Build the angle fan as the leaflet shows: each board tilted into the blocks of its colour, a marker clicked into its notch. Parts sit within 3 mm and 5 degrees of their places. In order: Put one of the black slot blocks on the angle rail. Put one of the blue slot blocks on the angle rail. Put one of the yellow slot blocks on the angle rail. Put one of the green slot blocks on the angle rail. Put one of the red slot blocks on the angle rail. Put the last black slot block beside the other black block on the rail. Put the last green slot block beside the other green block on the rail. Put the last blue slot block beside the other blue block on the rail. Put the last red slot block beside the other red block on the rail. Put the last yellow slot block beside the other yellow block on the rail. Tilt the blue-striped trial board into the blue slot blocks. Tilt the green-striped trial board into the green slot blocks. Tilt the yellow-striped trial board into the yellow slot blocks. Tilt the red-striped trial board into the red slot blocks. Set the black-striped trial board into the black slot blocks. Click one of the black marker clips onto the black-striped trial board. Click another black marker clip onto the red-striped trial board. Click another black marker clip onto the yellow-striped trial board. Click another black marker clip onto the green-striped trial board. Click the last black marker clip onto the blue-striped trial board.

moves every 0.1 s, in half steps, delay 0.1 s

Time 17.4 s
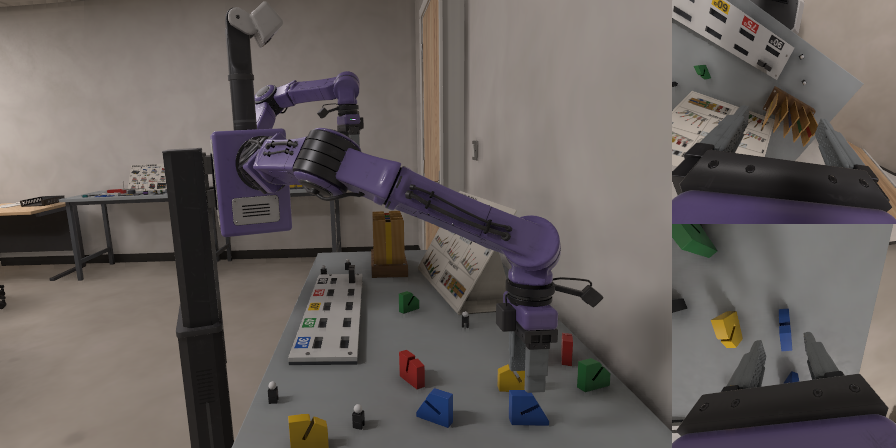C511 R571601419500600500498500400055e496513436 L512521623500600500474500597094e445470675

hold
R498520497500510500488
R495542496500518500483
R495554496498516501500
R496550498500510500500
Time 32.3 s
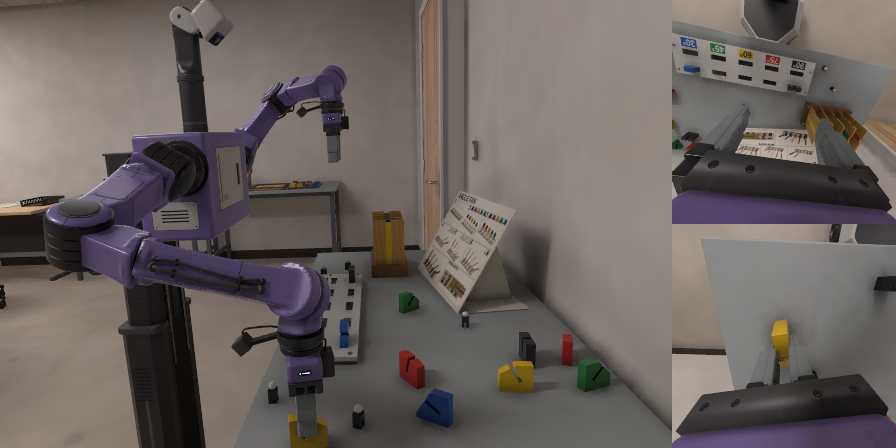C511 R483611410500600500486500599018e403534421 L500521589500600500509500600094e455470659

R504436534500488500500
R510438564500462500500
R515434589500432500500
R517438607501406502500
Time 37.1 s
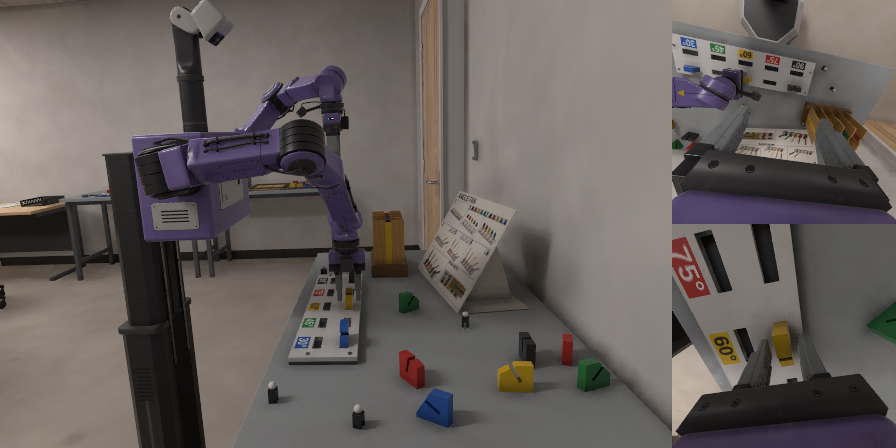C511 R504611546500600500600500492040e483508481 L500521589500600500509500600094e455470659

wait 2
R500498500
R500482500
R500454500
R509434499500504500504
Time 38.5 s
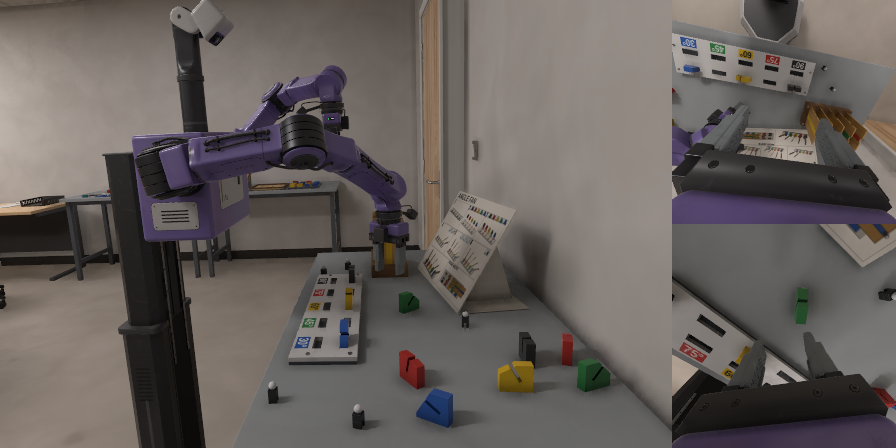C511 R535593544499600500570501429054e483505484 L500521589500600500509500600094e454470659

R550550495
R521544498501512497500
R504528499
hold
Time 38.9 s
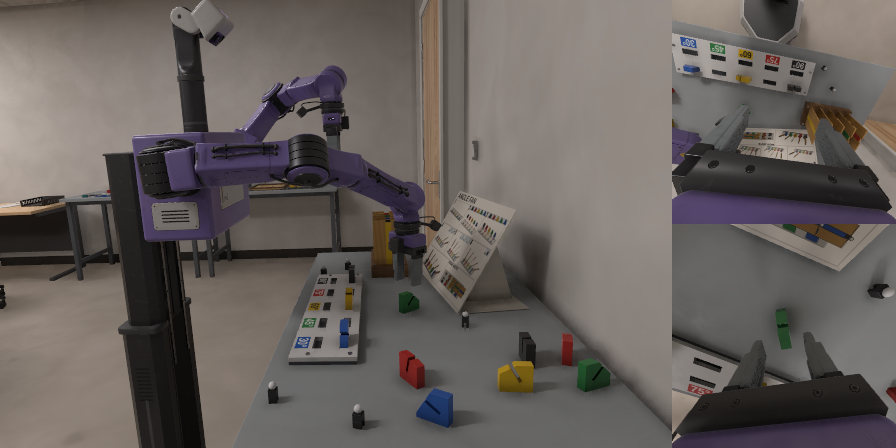C511 R543600543499600500555501416054e484514492 L500521589500600500509500600094e455470659

hold
hold
hold
R499522498500500500488
R497542499500500500484
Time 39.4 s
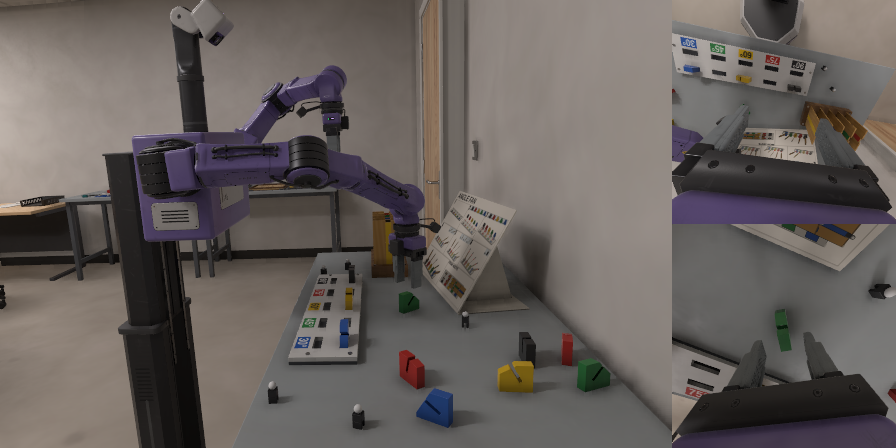C511 R543601543500600500555500416054e484515492 L500521589500600500509500600094e455470659

R496556501
R497550499
R500538500
R500524500499500498488
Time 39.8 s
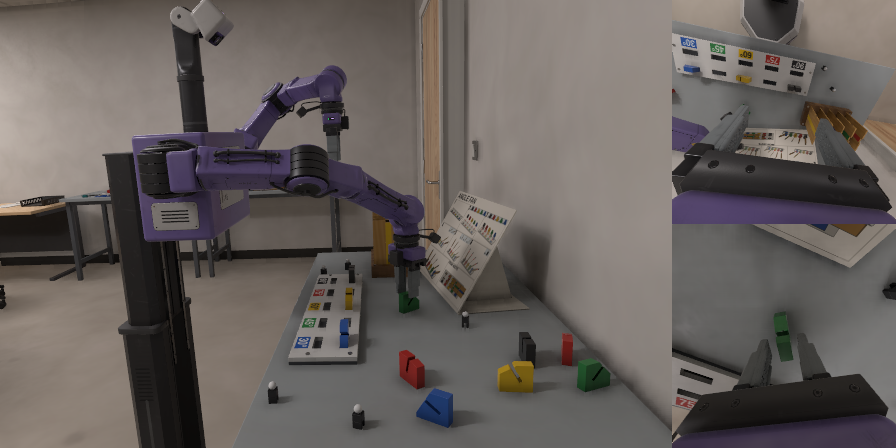C511 R543609543500600500555500416038e484520494 L500521589500600500509500600094e455470659

R500512500
R497504499500500500474
hold
R500500500
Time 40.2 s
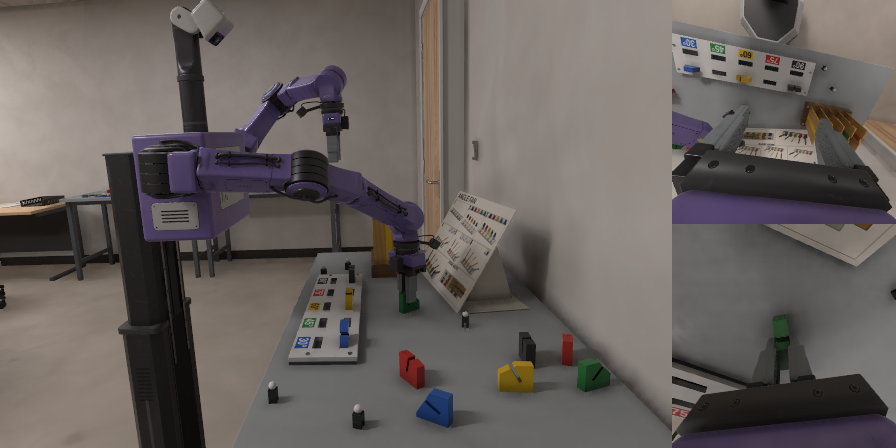C511 R543612543500600500555500416017e484522495 L500521589500600500509500600094e455470659

hold
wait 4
R500494500
R500470500
R499444498500502500500
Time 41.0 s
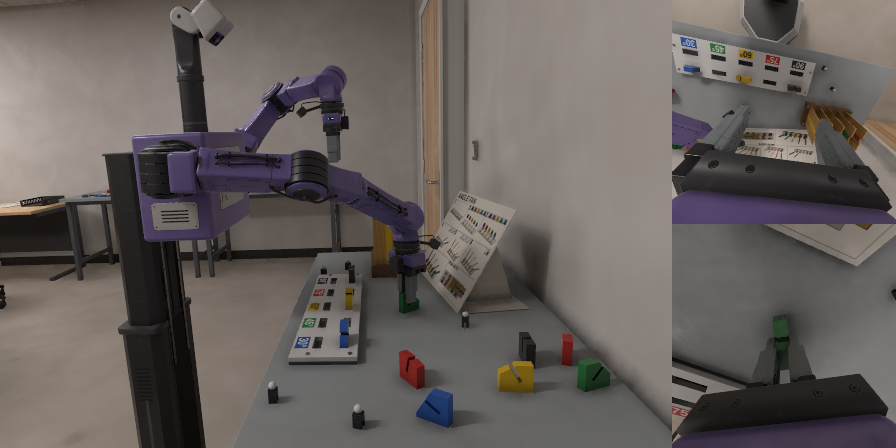C511 R543612543500600500555500416018e484522495 L500521589500600500509500600094e455470659

R488432493500512500500
R477434487500530500500
R458442478500560500500e495434447
R446446471500588500500
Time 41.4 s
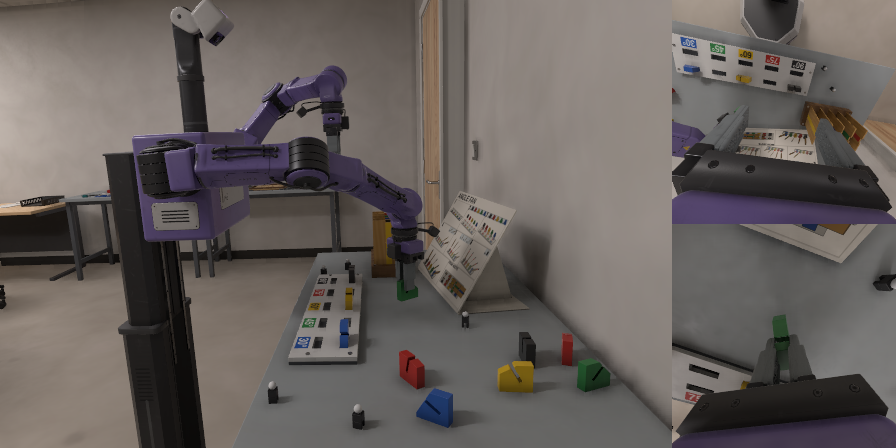C511 R541602542500600500549500413018e484514490 L500521589500600500509500600094e455470659

R434456463501608502500
R428464459501616502500
R423474455501620502500
R421484455499620503500
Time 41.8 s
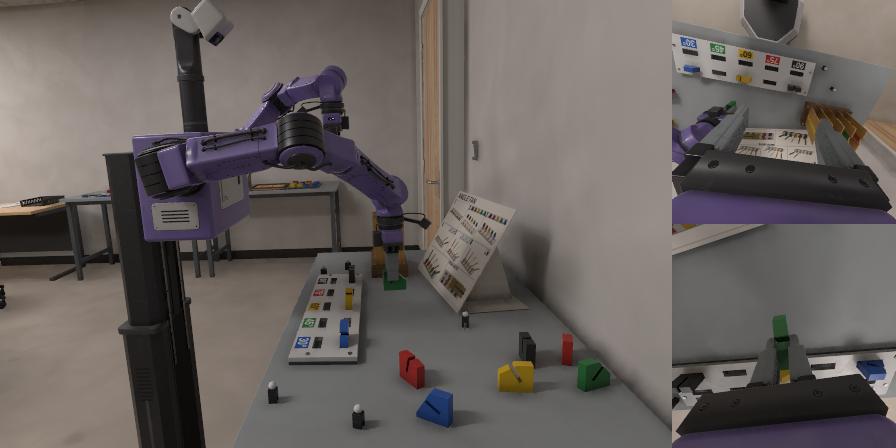C511 R531594536501600500491500400018e482503478 L500521589500600500509500600094e455470660

R419496456499620503500
R419506456499620503500
R423516455498620501500
R427528458500618500500
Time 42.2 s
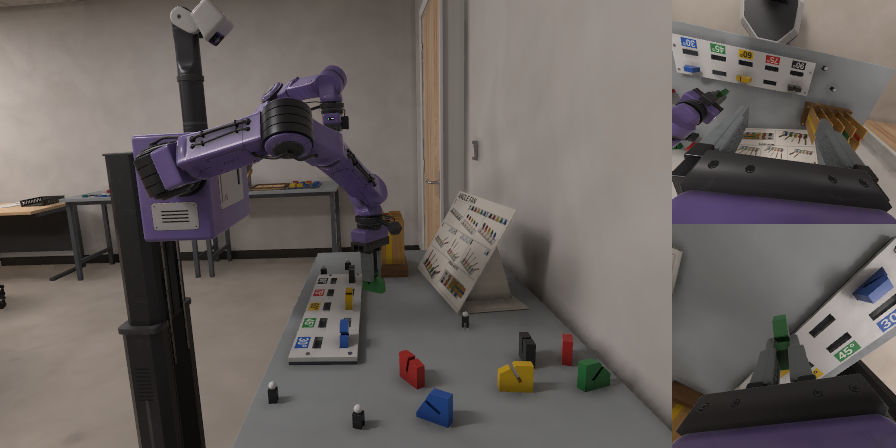C511 R517592528500600500427500432018e477498465 L500521589500600500509500600094e455470660

R432538461500610500500
R441548467501594502500e487516467
R458552478501564502500
R477550487501534502500
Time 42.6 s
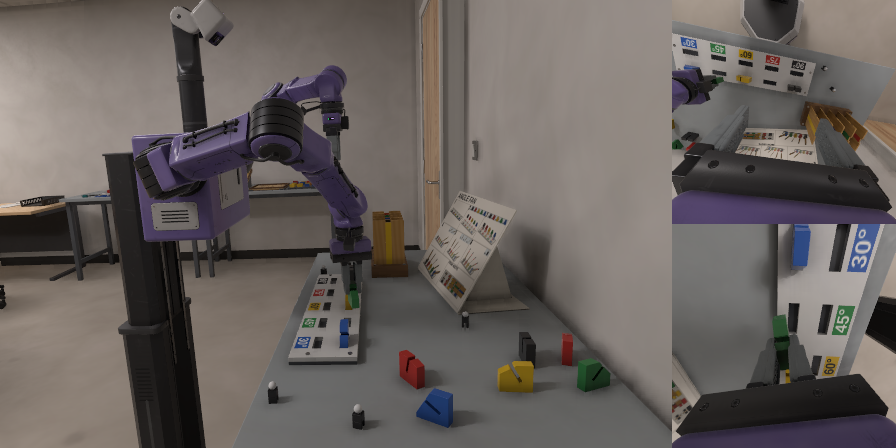C511 R505598521500600500400500493018e474499457 L500521589500600500509500600094e455470660

R489534495
hold
hold
hold
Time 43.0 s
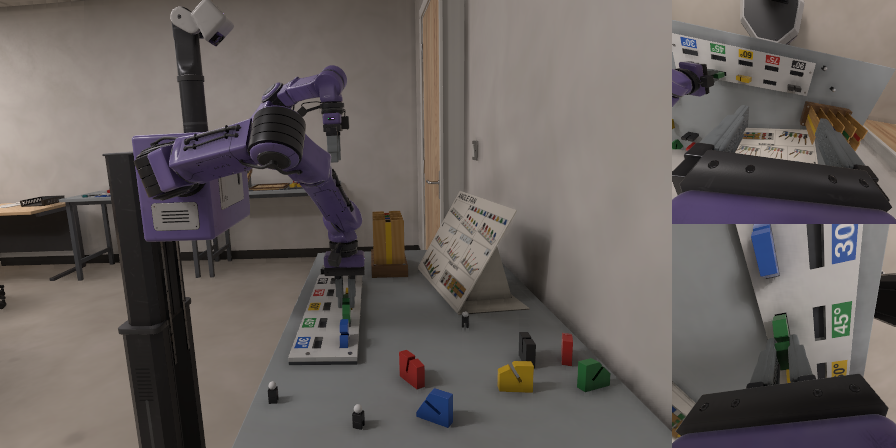C511 R502605520500600500400500508018e474502456 L500521589500600500509500600094e454470659

R499506503
R499514503
R499520503
R500518500
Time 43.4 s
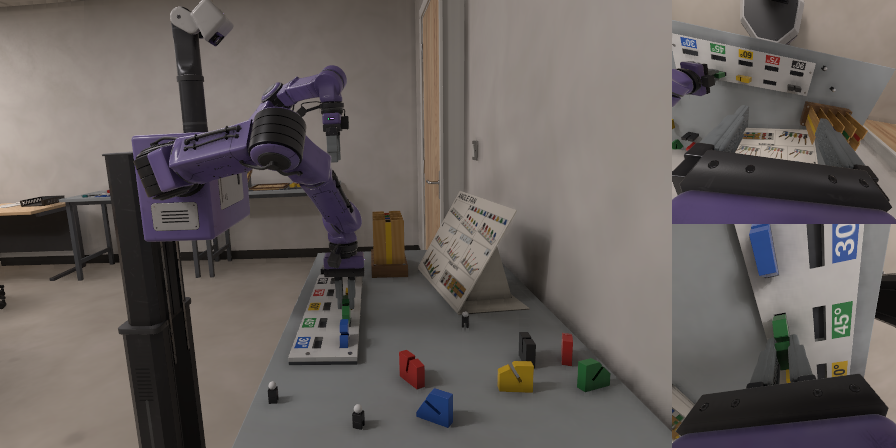C511 R502606520500600500400500508018e475503457 L500521589500600500509500600094e454470659

R500516500
R500514500
R500512500
R500508500
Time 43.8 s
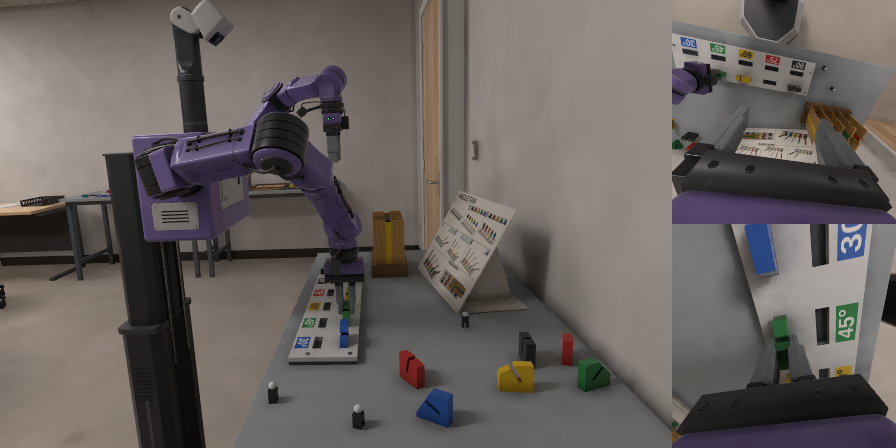C511 R502610520500600500400500508018e475505457 L500521589500600500509500600094e454470659

hold
hold
R500504500500502500522
hold
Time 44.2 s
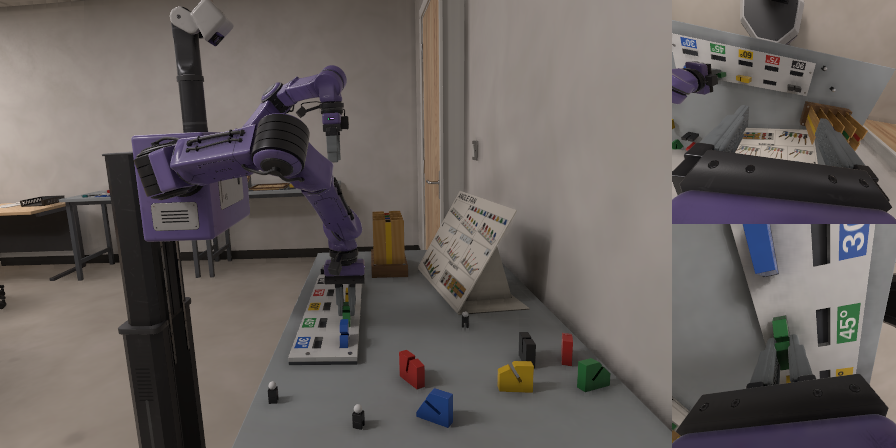C511 R502610520500600500400500508020e476506458 L500521589500600500509500600094e455470659

hold
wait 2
R498496501
R500480500
R500450500
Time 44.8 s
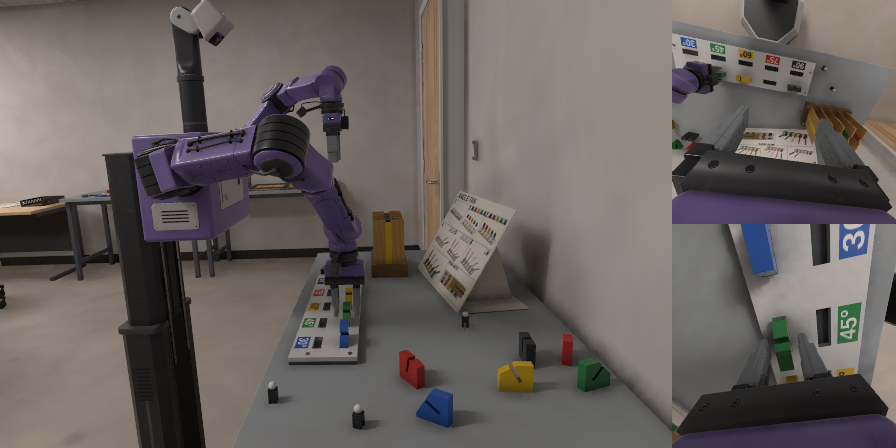C511 R502611520500600500400500509040e476506458 L500521589500600500509500600094e454470659

R500428500
R497422499
R497440499500500500500
hold
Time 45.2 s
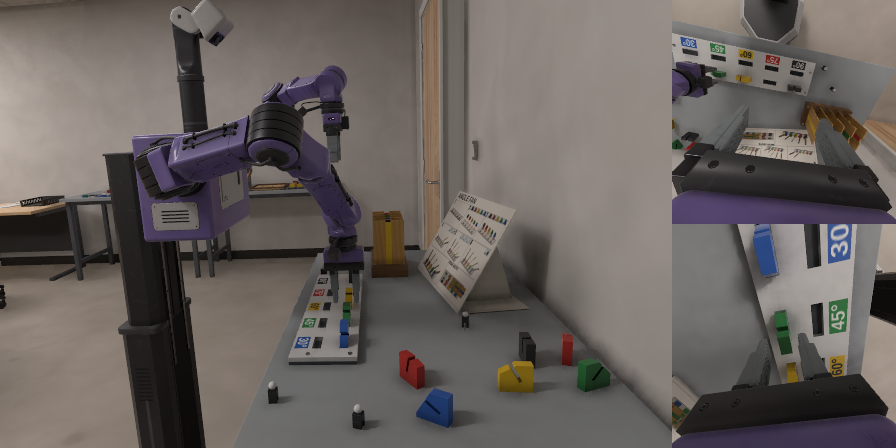C511 R502600520500600500400500509040e473500455 L500521589500600500509500600094e455470659

R500490500
hold
hold
hold
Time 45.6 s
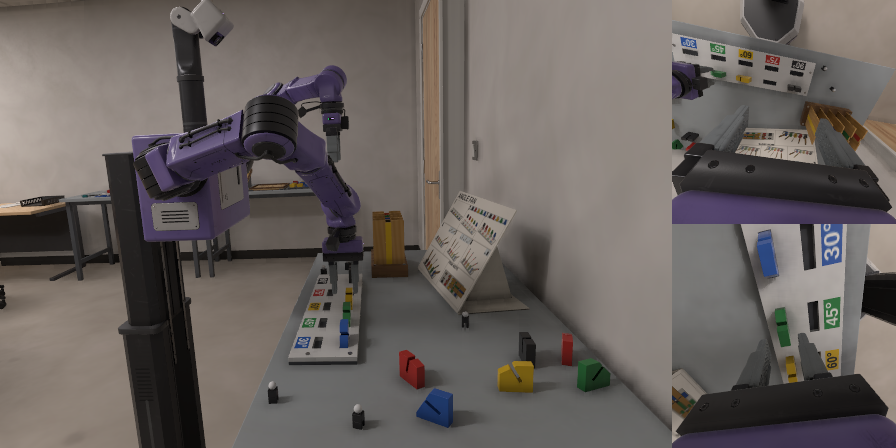C511 R502596520500600501400500509040e472498454 L500521589500600500509500600094e454470659

B503500497
B514500490
B528500479
R508504497 B542499469
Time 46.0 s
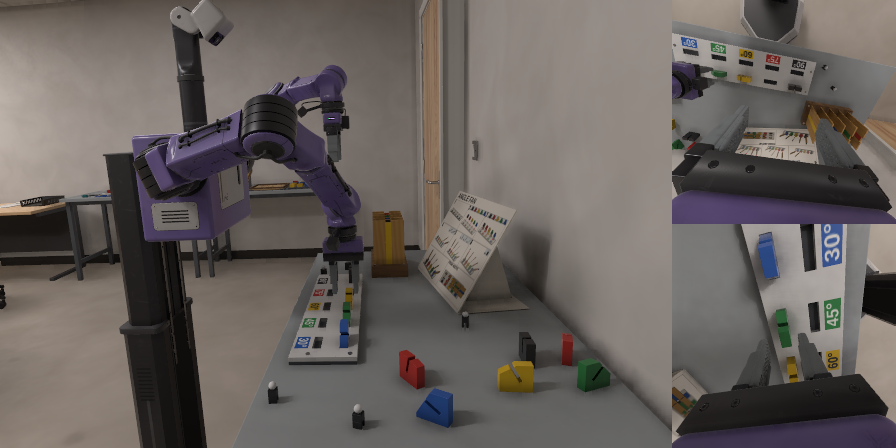C511 R502596519501600500401501510040e473498453 L501520588500600500510500600094e458470659

B552498461
R508504494 L513504494 B559498456
B562498455
B560498456
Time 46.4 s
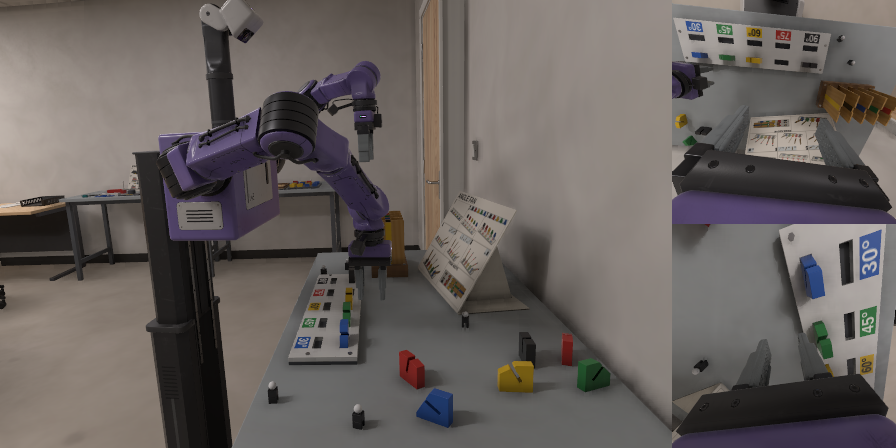C511 R520597505500600500402500521040e482498443 L526521574500600500520500598094e489470649

B553498460
B543499467
B531499477
B516500488
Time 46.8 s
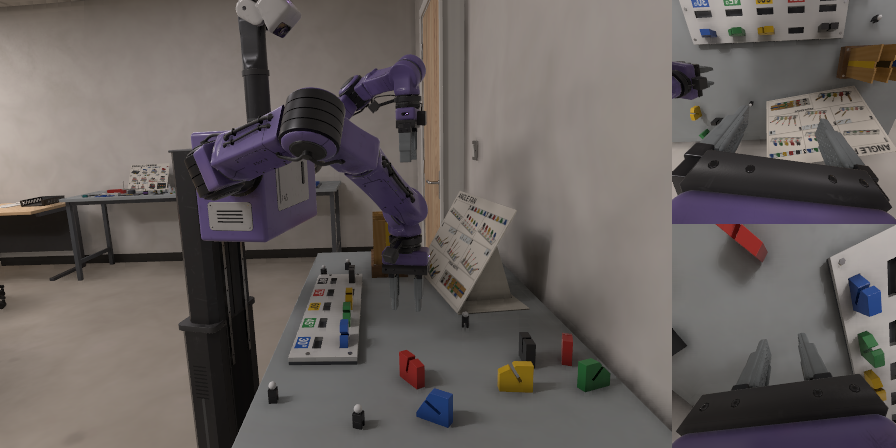C511 R536597488500600501405500532040e491498431 L550521555500600500532500595094e522470635

R495496506 L490496507 B504500501
B498500514
B497500526
B496500537
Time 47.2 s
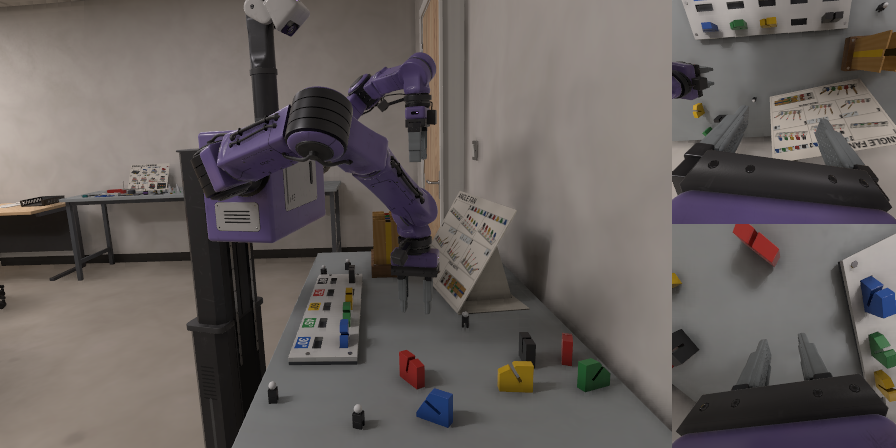C511 R538596486500600501405500532040e494498430 L553521553500600500532500595094e526470633

L506502501 B495500548
R503500501500498500500 B495499557
B494499565
R498498504 B493499572
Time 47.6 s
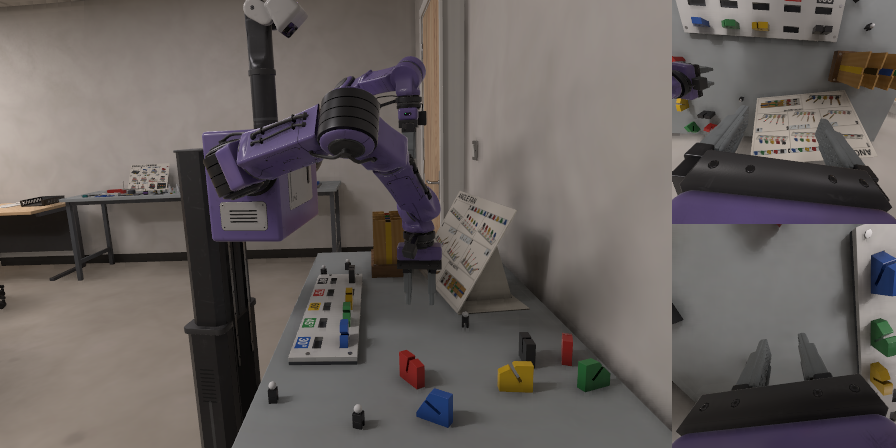C511 R544597499500600501402500520040e507498437 L549521568500600500520500598094e512470643

L495500503 B492499577
B492499580
R500500500 L500500500 B492499580
B493499580
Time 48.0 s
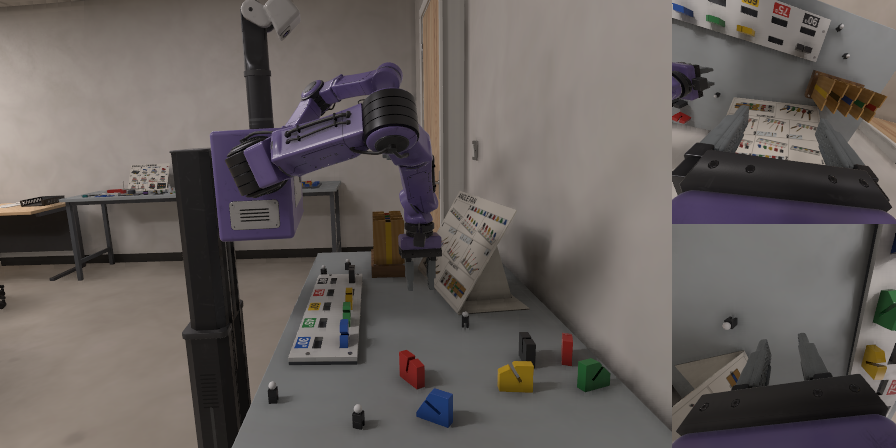C511 R548596522500600501400500497040e525498454 L538521591500600500498500600094e485470656

B493499578
B493499574
B494499567
B495499560
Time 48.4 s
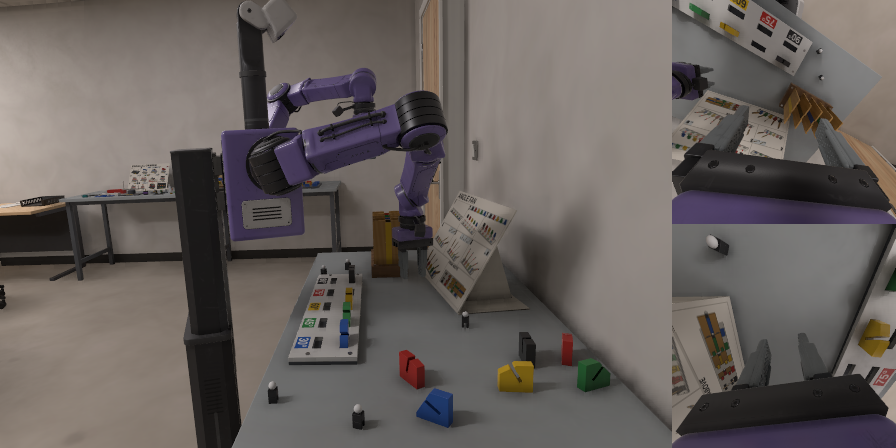C511 R547596547500600500403500474040e541498475 L522521611500600500475500597094e455470662

B495499551
B496499541
R501500497 B497499529
B499499518
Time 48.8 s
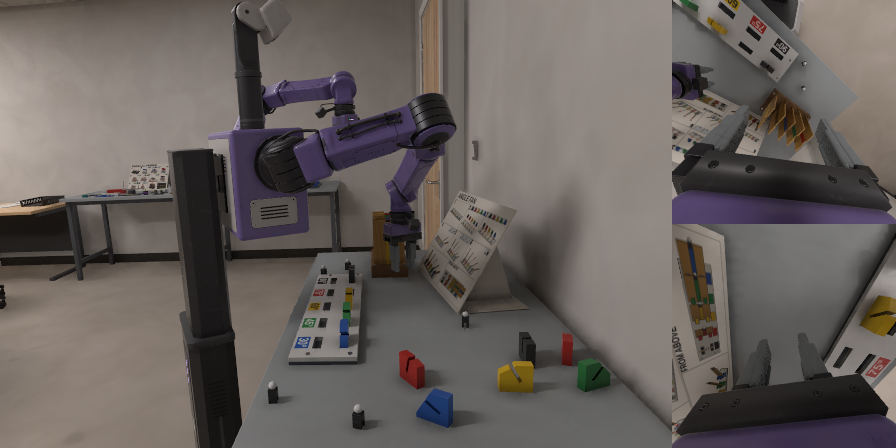C511 R543596562500600500408500460040e548498490 L508521622500600500460500592094e435470662

L503500498
R502500496500502500500 L505500497
hold
hold
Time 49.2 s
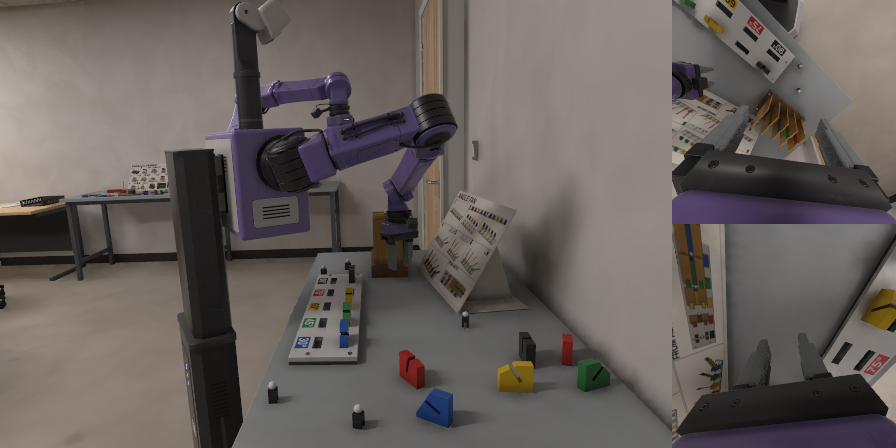C511 R542596565500600500410500457040e549498494 L506521624500600500457500590094e431470662

hold
hold
hold
hold
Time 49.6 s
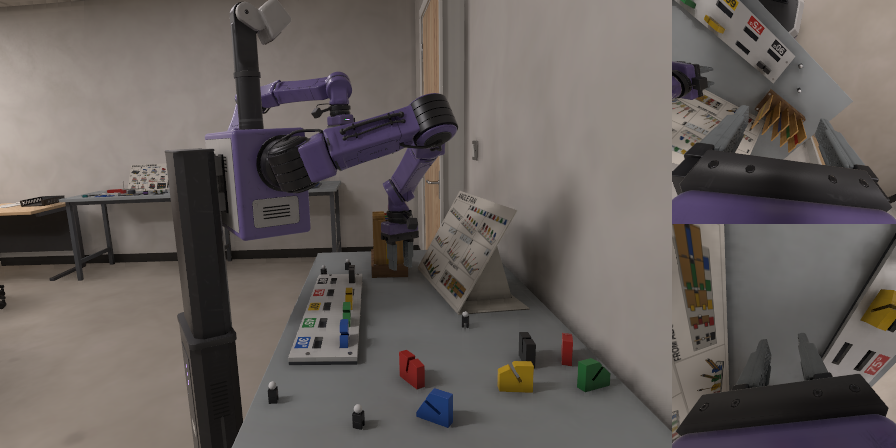C511 R542596565500600500409500458040e549498493 L506521623500600500457500590094e431470662

R522496468500502500500 B500500500
R547490434500508500500
R571486398500518500500
R583484380500526500503
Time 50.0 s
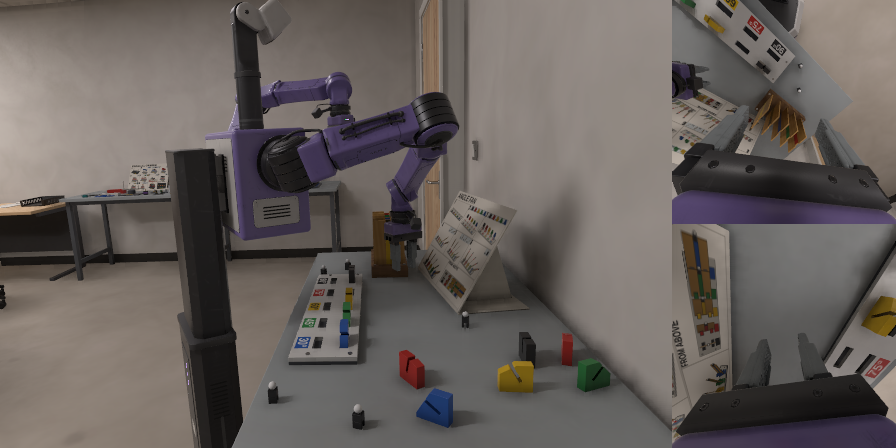C511 R546596561500600500409500459040e549497488 L506521624500600500457500590094e431470662

R590484370500532500500
R594482368500536500505
R594484368498538501500
R594484368497538499504
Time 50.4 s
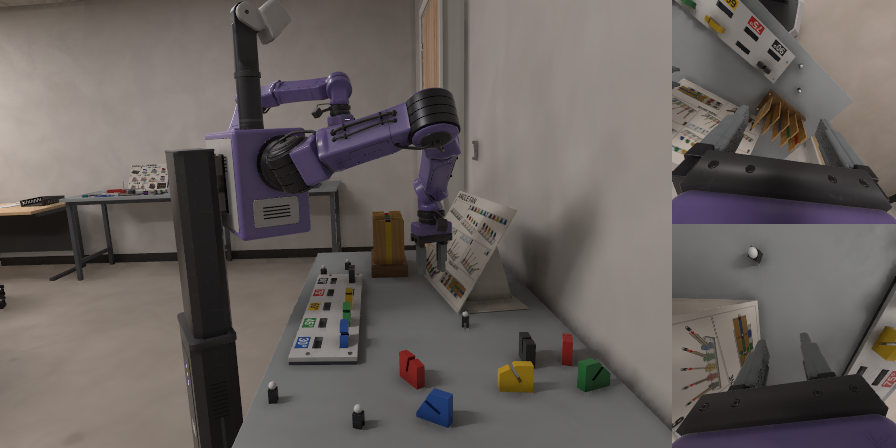C511 R561593539500600501403500476045e543497467 L506521623500600500457500591094e431470662

R594486368497538499500
R595486367497538499505
R594488365497538499500
R594490365497538499500
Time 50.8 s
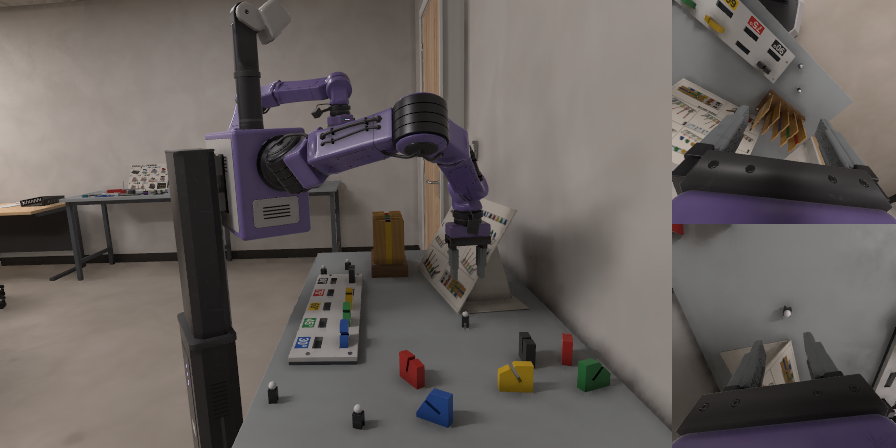C511 R578590515500600501400500499054e535500451 L506521623500600500457500590094e431470662

R594496365497538499500
R595500367497538499500
R595512367497540499500
R593522371499538498500
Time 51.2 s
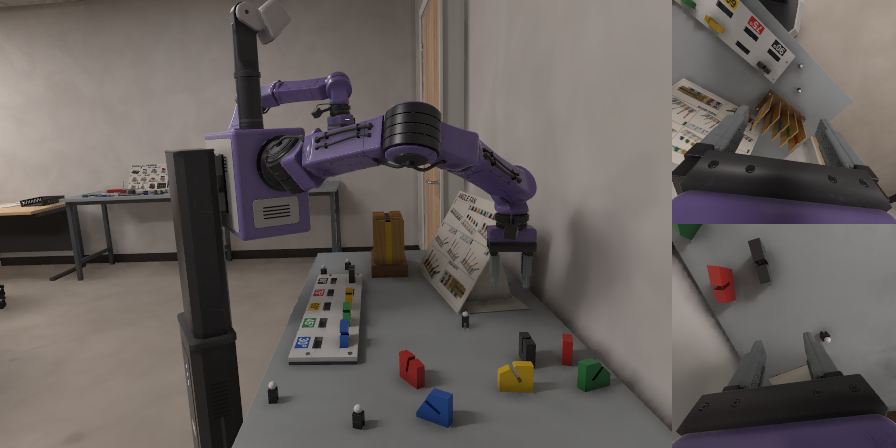C511 R594589492500600501403499522054e531504445 L506521623500600500457500590094e431470662

R583534385499530498500
R568544408499520498500
R543550442
R522550473499506498500
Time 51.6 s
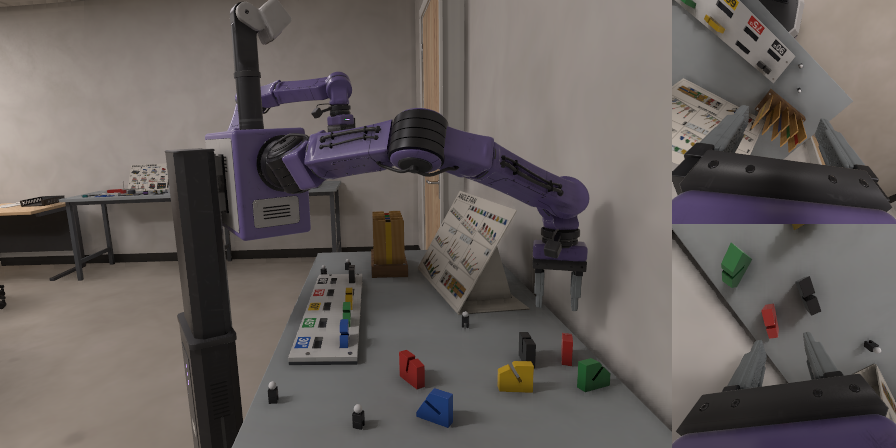C511 R609594471499600501409499541054e535507449 L506521623500600500457500590094e431470662

R509534492499502498500
hold
hold
hold
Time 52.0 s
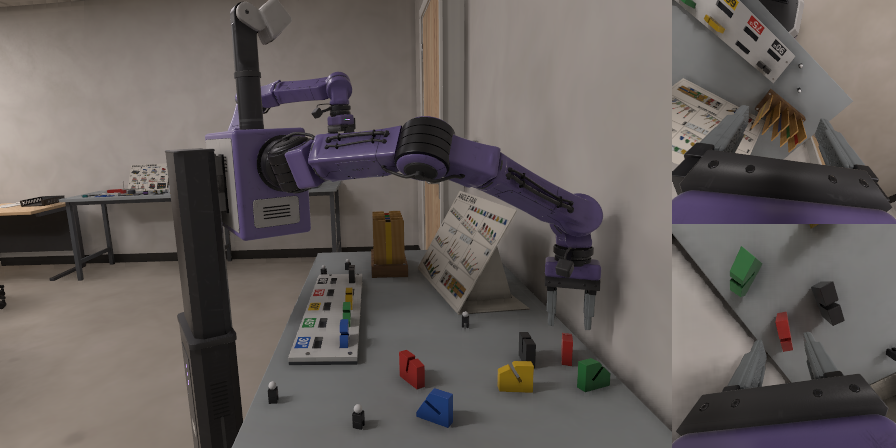C511 R612601467500600501410499543054e538510452 L506521623500600500457500590094e431470662

R498522501499500498489
R498544501499502498484
R498556501
R500550500
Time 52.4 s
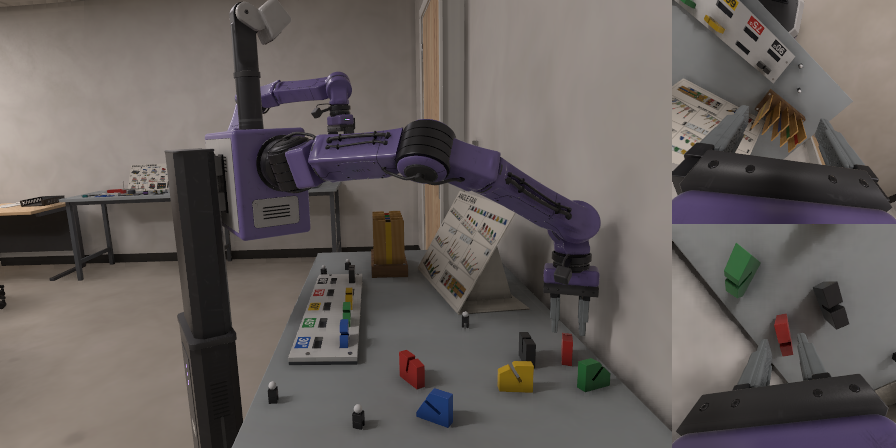C511 R612606468500600500410500543038e538511453 L506521623500600500457500590094e431470662

R500536500
R498522501500500500488
R498510501
R500504500500500500474
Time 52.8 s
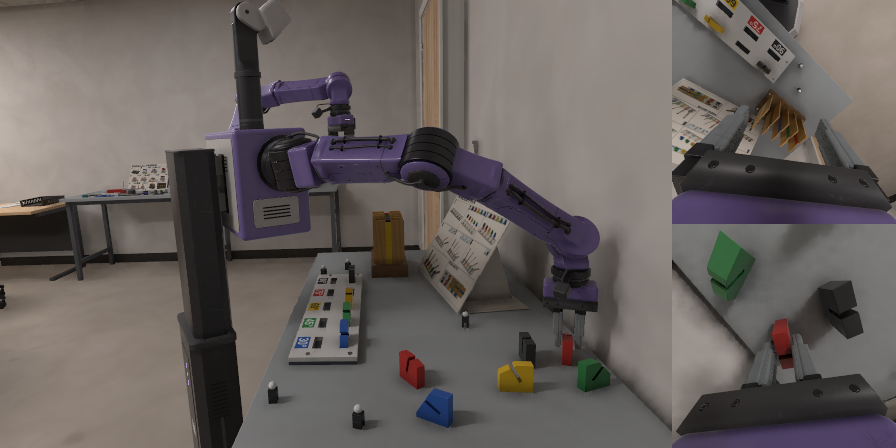C511 R612612468500600500410500543026e540514455 L506521623500600500457500590094e431470662

hold
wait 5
R500500500
R500494500
R500472500
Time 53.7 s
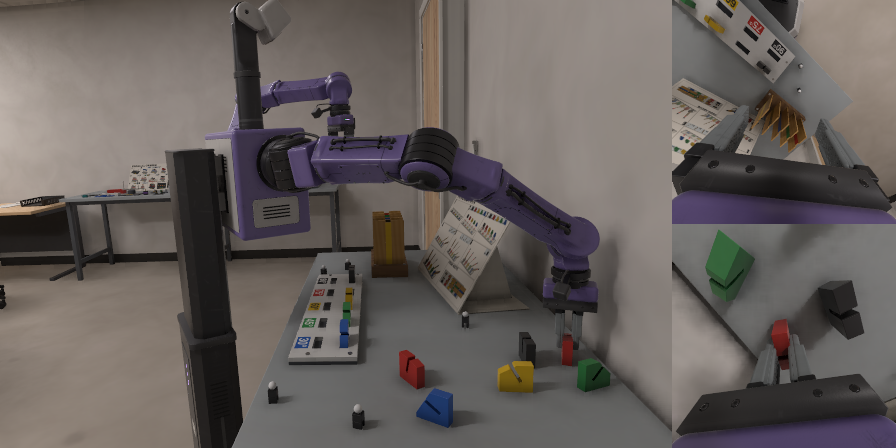C511 R612612468500600500410500543018e540515455 L506521623500600500457500590094e431470662

R497446502
R489436512500496500500
R473438528500490500500
R449440552500470500500
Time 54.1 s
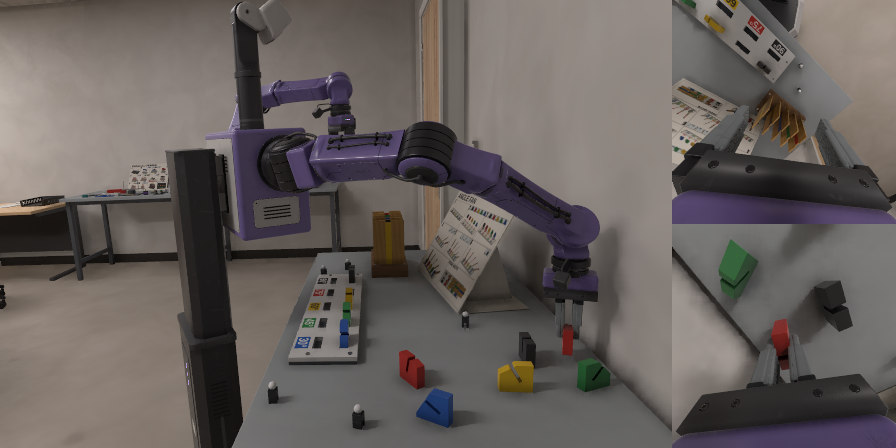C511 R611605468501600500410500543018e538511452 L506521623500600500457500590094e431470662

R425436575500446500500
R409438594501420502500
R399442603499400503500
R393452610499390503500
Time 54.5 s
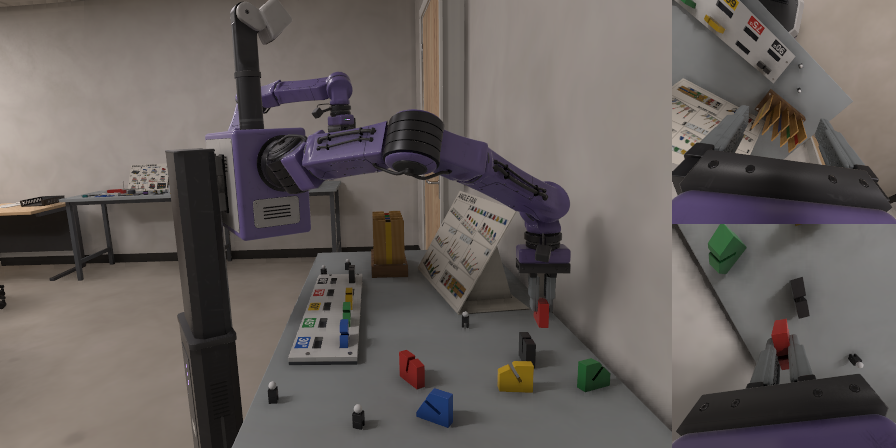C511 R600595479501600500401501516018e531506444 L506521623500600500457500590094e431470662

R390460612498386501500
R390470612501386502500
R387478611501386502500
R388486613501386502500
